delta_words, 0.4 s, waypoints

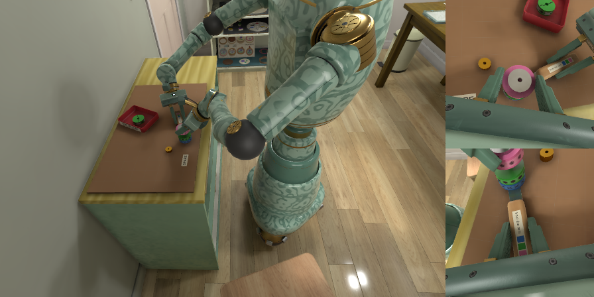R -225 700 800, 22 71 -67, -95 0 -31, 27. L -194 649 699, -67 71 23, 33 0 95, 50. Base. Camera 728, -4 74 67, 100 6 0

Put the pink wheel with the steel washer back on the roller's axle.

R up 1 tipaway 0 close 27 L right 2 away 1 close 5
